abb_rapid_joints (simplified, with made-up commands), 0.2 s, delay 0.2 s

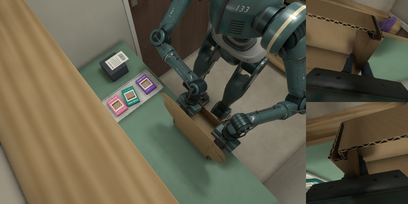R joints 56 -2 -91 82 31 -84 88, 439 97 25, 43 0 -90, 1 100 0, 12. L joints 1 37 -7 114 32 -81 19, 443 316 48, 44 -3 -90, 2 100 -3, 22. Torso joints 440. Base. Camera 732 394 1060, -20 -40 -90, -77 63 -10
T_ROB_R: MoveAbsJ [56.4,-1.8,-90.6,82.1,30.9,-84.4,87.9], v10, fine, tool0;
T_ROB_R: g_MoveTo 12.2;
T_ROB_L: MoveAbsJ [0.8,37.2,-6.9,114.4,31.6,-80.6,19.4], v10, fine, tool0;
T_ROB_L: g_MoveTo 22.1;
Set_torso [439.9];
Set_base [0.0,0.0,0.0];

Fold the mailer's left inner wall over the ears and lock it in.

T_ROB_R: MoveAbsJ [56.1,-1.9,-91.1,81.5,30.3,-83.4,87.8], v30, fine, tool0;
T_ROB_R: g_MoveTo 2.9;
T_ROB_L: MoveAbsJ [0.1,36.3,-8.7,111.0,28.8,-77.1,18.3], v80, fine, tool0;
T_ROB_L: g_MoveTo 10.8;
Set_base [0.1,0.1,0.0];
